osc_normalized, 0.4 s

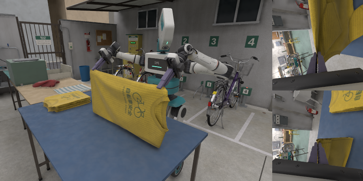R 613 -217 356, 79 -1 -62, -62 1 -79, 4. L 618 382 353, 78 -1 -63, -63 1 -78, 4. Base. Camera 1197 789 567, -68 -67 -31, -70 71 1

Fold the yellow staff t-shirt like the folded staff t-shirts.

[0.205, 0.000, -0.204, -0.003, 0.025, 0.001, 1.00, 0.203, -0.001, -0.208, 0.007, 0.031, 0.004, 1.00, 0.000, 0.000, 0.000]
